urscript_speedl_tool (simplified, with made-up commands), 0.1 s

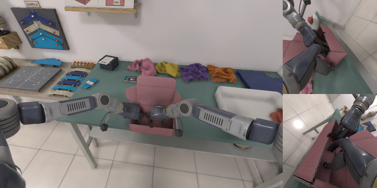R 82 602 460, 3 93 37, -98 -4 18, 46, tips 15 15 124, 23 74 125, 6 78 125, -10 40 66, -21 39 59. L -38 592 470, 10 89 45, -98 3 17, 21, tips 16 -30 123, 23 -67 124, 6 -65 123, -10 -41 61, -22 -39 56. Base. Head 8 42. Camera 1421, 0 67 75, 100 0 0

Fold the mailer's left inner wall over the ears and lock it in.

right: speedl(in_tool([0.000, -0.003, 0.000, 0.00, 0.00, 0.00]), a=5)
right: rq_move(173)
right: set_thumb([0.000, 0.000, 0.000])
right: set_index([0.001, 0.009, 0.001])
right: set_middle([0.000, 0.000, 0.000])
right: set_ring([0.000, 0.000, 0.000])
right: set_little([0.000, 0.000, 0.000])
left: speedl(in_tool([-0.015, 0.014, -0.009, 0.07, 0.00, 0.02]), a=5)
left: rq_move(240)
left: set_thumb([0.001, -0.016, -0.005])
left: set_index([0.003, 0.013, -0.004])
left: set_middle([0.000, 0.013, -0.006])
left: set_ring([0.000, 0.000, 0.000])
left: set_little([0.008, -0.010, -0.006])
set_base([0.000, 0.000, 0.00])
set_head([0.00, 0.00])
